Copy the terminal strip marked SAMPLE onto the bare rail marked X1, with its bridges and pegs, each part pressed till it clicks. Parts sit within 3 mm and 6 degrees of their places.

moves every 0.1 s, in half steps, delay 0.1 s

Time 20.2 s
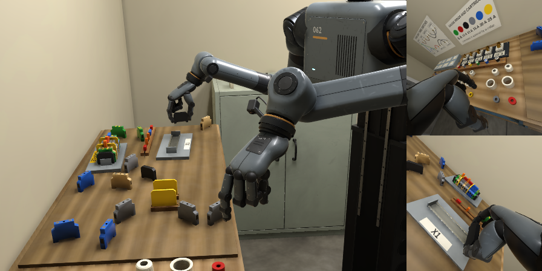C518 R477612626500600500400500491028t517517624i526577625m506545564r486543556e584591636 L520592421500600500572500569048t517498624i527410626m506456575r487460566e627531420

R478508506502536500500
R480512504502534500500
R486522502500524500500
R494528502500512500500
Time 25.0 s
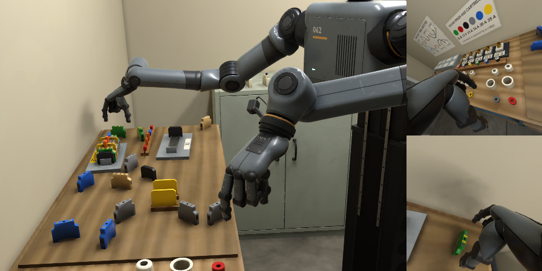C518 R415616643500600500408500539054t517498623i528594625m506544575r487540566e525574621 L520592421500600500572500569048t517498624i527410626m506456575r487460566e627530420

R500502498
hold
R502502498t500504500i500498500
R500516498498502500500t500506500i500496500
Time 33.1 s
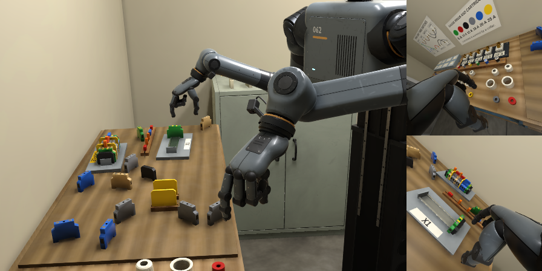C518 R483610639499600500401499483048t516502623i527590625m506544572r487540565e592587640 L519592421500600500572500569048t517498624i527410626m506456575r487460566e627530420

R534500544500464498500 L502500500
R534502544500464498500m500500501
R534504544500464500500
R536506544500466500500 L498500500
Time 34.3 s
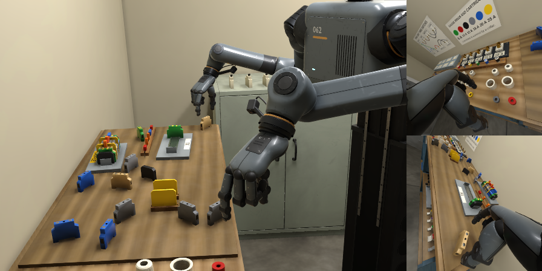C518 R500614660500600500428500430048t516502623i528590625m506544575r487540566e596576649 L519592421500600500572500569048t517498624i527410626m506456575r487460566e627531420

hold
hold
R500518500500502498500t500506500i499495500
R500532498
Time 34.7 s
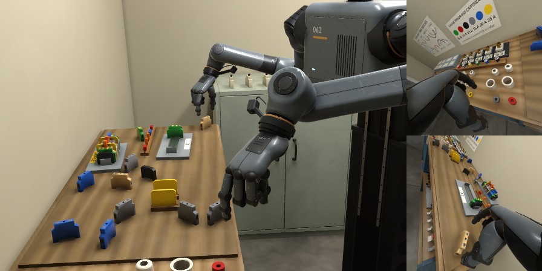C518 R500616660500600500428500430047t517503623i527589625m506544575r487540566e596577649 L520592421500600500572500569048t517498624i527410626m506456575r487460566e627531420

R498536498500502498500t500506500i499495500
R498530500t500505500i499495500
R500518500t500505500i499495500
Ri499495500
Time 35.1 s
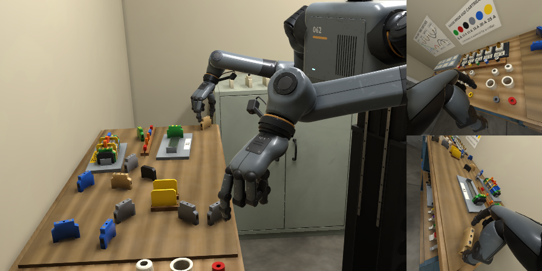C518 R500622660501600500428501431035t517511623i527581625m506544575r487540566e596578648 L519592421500600500572500569048t517498624i527410626m506456575r487460566e627531420

Rt500503500i499495500
Rt500502500i499495500
Rt500503500i499495500
Rt500503500i499495500
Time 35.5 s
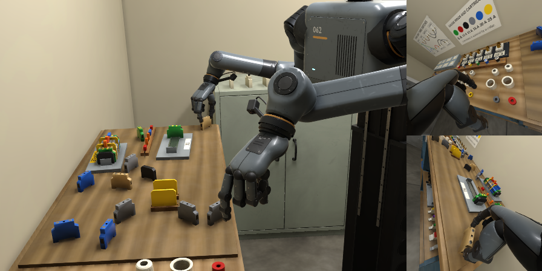C518 R500622660501600500428501431030t517513623i526576625m506544575r487540566e596578648 L520592421500600500572500569048t517498624i527410626m506456575r487460566e627531420

Rt500504500i499495500
Rt500504500i499495500
Rt500500501i500499500
Rt501507500i500493499m500500499
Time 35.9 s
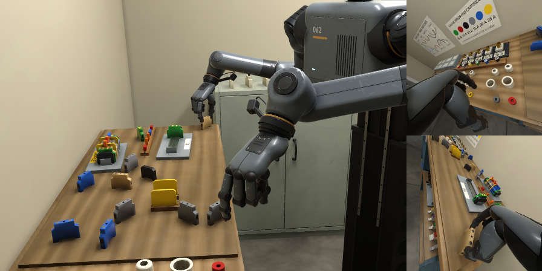C518 R500622660501600500428501431027t516515623i526573625m506544575r487540566e596578648 L520592421500600500572500569048t517498624i527410626m506456575r487460566e627531420

Rt501515498i499486496m500500497r500500497
Rt502521496i499481494
Rm500500497r500500497
Rt503521496i498480495m500500497r500500497
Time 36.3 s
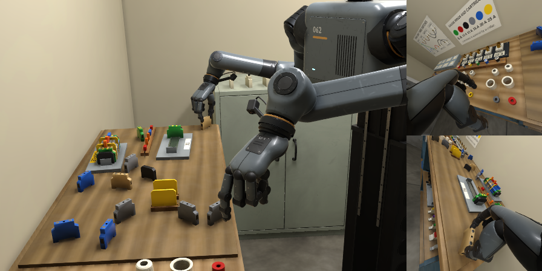C518 R500622660501600500428501431024t515517623i526571625m506544572r487540563e596578648 L519592421500600500572500569048t517498624i527410626m506456575r487460566e627531420

Rm500500497r500500497
Rm500500497r500500497
R500496500
R500476500i498480494m500500497r500501497
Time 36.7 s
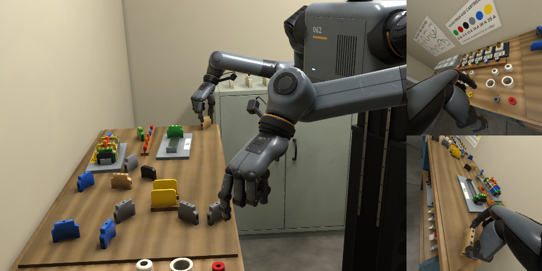C518 R500622660501600500428501431023t515517623i526571625m506544568r487540560e596578648 L519592421500600500572500569048t517498624i527410626m506456575r487460566e627531420

R498452496500504500500
R488432480500514500500
R476426464500524500500t505520496m500500497r500501499
R467438454500532500500
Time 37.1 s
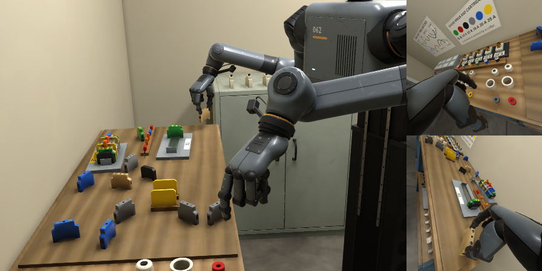C518 R497609656501600500421501438023t515517623i526571625m506544566r487541558e596576649 L520592421500600500572500569048t517498624i527410626m506456575r487460566e627531420

R463456448500536502500
R461470446500538502500m500501499r500501499
R461478446498540500500
R463484446498540500500
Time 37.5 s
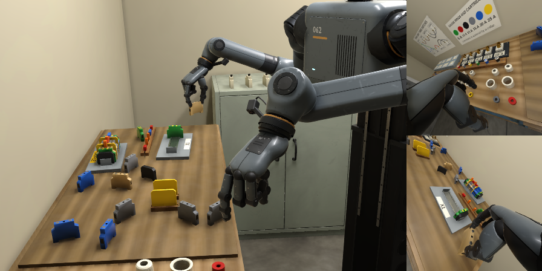C518 R489601645501600500407501462024t516517624i526571625m506545563r486542557e594579648 L519592421500600500572500569048t517498624i527410626m506456575r487460566e627531420

R463488446500538502500
R463492446500538502500
R461494446500538500500
R463496446500538500500
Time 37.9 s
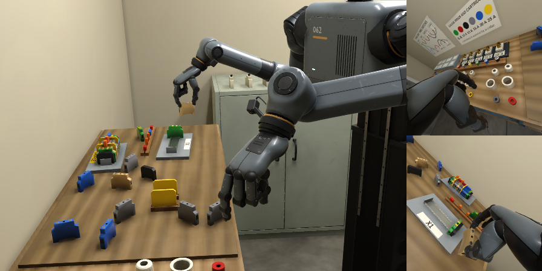C518 R480599632501600500400501493024t516517624i526571625m506545563r486543557e587583645 L520592421500600500572500569048t517498624i527410626m506456575r487460566e627531420

R463500448502538502500
R465506450502536502500
R467512454500534500500
R478524470500522500500
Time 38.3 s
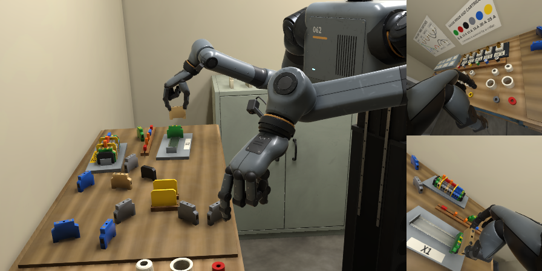C518 R473601623500600500401500516024t516517624i526571625m506545563r486543557e577587641 L520592421500600500572500569048t517498624i527410626m506456575r487460566e627531420

R490532486500510500500
R498522496
hold
hold
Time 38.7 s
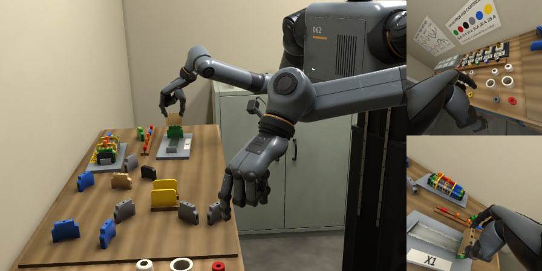C518 R471605621500600500402500521024t516517624i526571625m506545563r486543557e576588639 L520592421500600500572500569048t517498624i527410626m506456575r487460566e627531420

hold
R498522504498500502500
R498544508498502502500t505521496
R500552510
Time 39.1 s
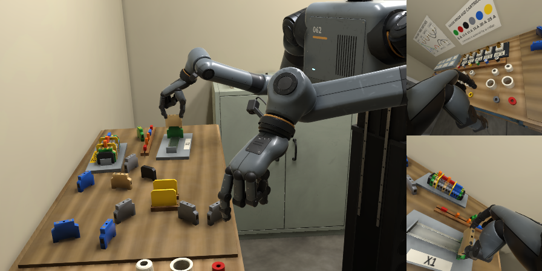C518 R471609621500600499402500521024t516517624i526571625m506545563r486543557e578589638 L519592421500600500572500569048t517498624i527410626m506456575r487460566e627531420

R500548508500500502500
R500538504
R502528504
R502526504
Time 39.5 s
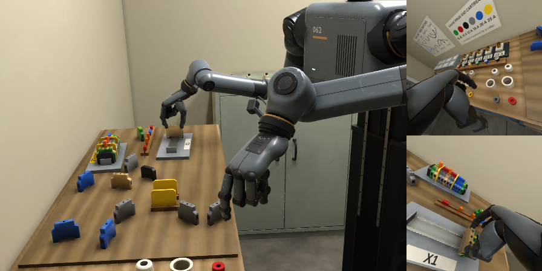C518 R471617622498600499402498521024t517517624i526571625m506545563r486543557e581590637 L520592421500600500572500569048t517498624i527410626m506456575r487460566e627530420

R504532504
R502534504
R502542504
R502542504t502521496
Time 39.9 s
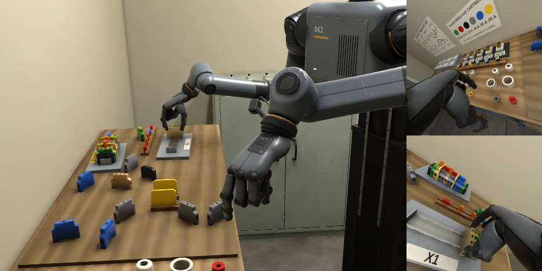C518 R471619622496600500402496521024t517517623i526570625m506545563r486543557e582591636 L520592420500600500572500569048t517498624i527410626m506456575r487460566e627530420

R502538504
R500524504
R498510504e496496508
R498508502
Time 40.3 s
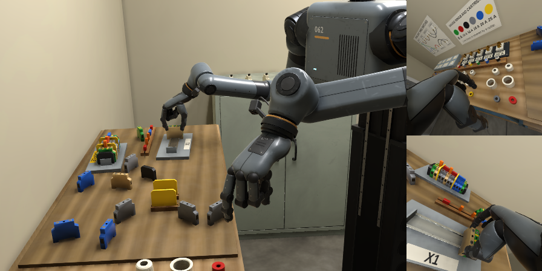C518 R471619622497600499402498521024t516517623i526571625m506545563r486543557e582590637 L520592420500600500572500569048t517498624i527410626m506456575r487460566e627531420

R500508502
hold
hold
R500504504t502516497i499485496
R500498502t501505499i500495499
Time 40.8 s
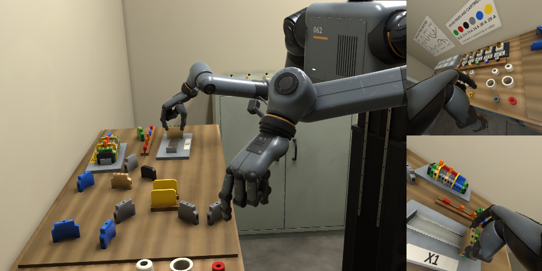C518 R471619622498600499402498521024t516517623i526570625m506545563r486543557e581590637 L520592421500600500572500569048t517498624i527410626m506456575r487460566e627531420

R500474496t500499500i500501500
R500452482t500499500i500501500
R501452444500498500500t500498500i500501500
R503474408t501495500i501507500m500499503r500499503
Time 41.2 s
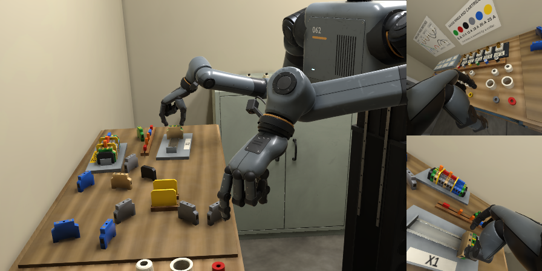C518 R471612617499600499402499521026t516515623i526572625m506545563r486543557e578590637 L519592421500600500572500569048t517498624i527410626m506456575r487460566e627531420

R501488388500496500500t501491500i501512500m500500506r500498506 L502502498
R499492384t501487500i502517500m500500506r500498507 L500502498
R501496386500496498500t501484500i502518500m500500506r500499506e452514467
R501498388t500484500i501517500m500500505r500500504e450512463
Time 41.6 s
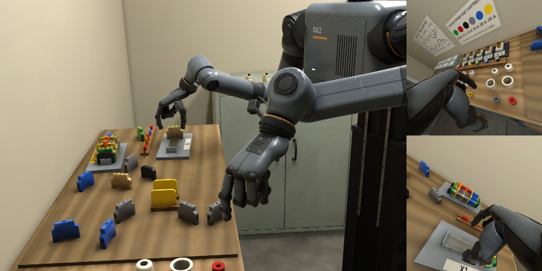C518 R471609593499600499402499519048t517502624i527589625m506544570r487540564e569594630 L520592421500600500572500569048t517498624i527410626m506456575r487460566e627530420

R501498390t500490500m500499505r500500503e450514457
R501498388500496500500
R501498388 L500500500
R501498390
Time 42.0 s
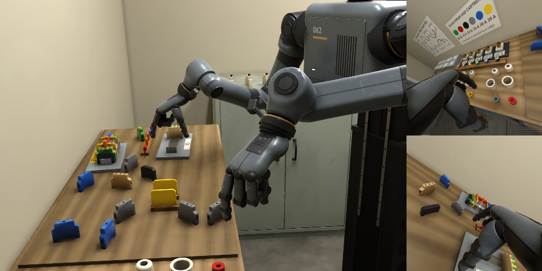C518 R472609569499600500401499517063t517492623i528600625m506543575r487540566e559597620 L520592421500600500572500569048t517498624i527410626m506456575r487460566e627531420

R501500390498498500500
R501502388498496500500
R501502386500496500500
R501502388500496498500e459494430
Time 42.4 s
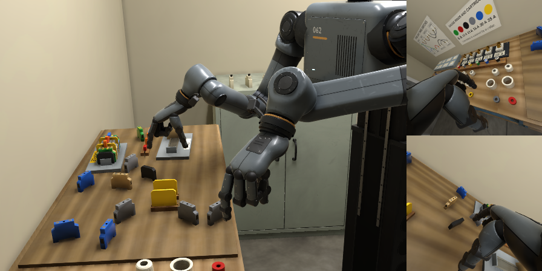C518 R472609545499600500401499515063t517492623i528600625m506543575r487540566e550598605 L520592421500600500572500569048t517498624i527410626m506456575r487460566e627530420

R501502388e461490430
R501502390498496500500
R501504388
R503504388500496500500e465474430
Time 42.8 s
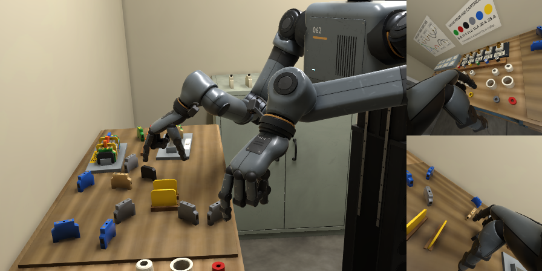C518 R472610520500600500401500512063t517492623i528600625m506543575r487540566e542595589 L520592421500600500572500569048t517498624i527410626m506456575r487460566e627531420

R503506390e455464440 L500500500
R501508396498498500500e449458449
R499512418498498500500e456462464
R499512446e470470476
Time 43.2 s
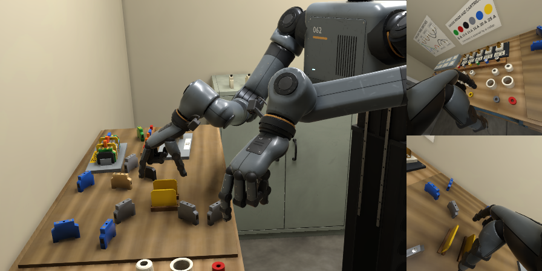C518 R473611498500600500401500510063t517492623i528600625m506543575r487540566e532587577 L520592421500600500572500569048t517498624i527410626m506456575r487460566e627531420

R500508474498498500500e486484490
Re496496500
hold
hold
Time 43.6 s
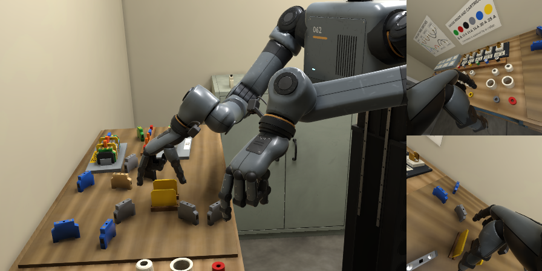C518 R473612495500600500400500509063t517492623i528600625m506543575r487540566e530585576 L520592421500600500572500569048t517498624i527410626m506456575r487460566e627530420

hold
hold
R500520498502500500500t500505500i499495500
R502538496504500498500e496498500
R504542496t500505500i500495500e488494506
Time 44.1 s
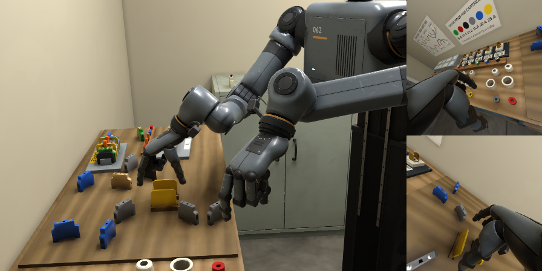C518 R473615495500600501400500509058t517495624i528597625m506543575r487540566e530585575 L520592421500600500572500569048t517498624i527410626m506456575r487460566e627531420

R500534500t500504500i500495500e492496508
R500520500t500504500i500495500
R500506502t500504500i500495500
R500500502t500504500i500495500
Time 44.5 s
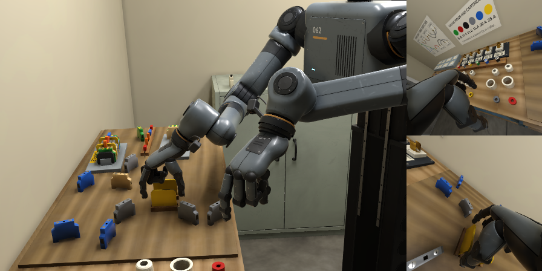C518 R473621494501600502400501509050t517500624i528591625m506543575r487540566e529584577 L519592421500600500572500569048t517498624i527410626m506456575r487460566e627531420

Rt500504500i500495500
Rt500504500i500495500
Rt500504500i500495500
Rt500504500i500495500
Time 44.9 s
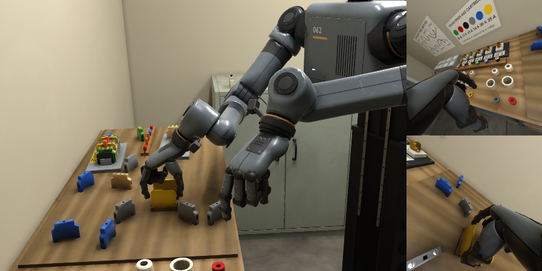C518 R473621495501600501400501509042t517506624i527584625m506543575r487540566e529584577 L520592421500600500572500569048t517498624i527410626m506456575r487460566e627531420

Ri500495500
hold
Rt500508500i499492499m500500497r500500497
Rt501513500i499488499
Rm500500497r500500497
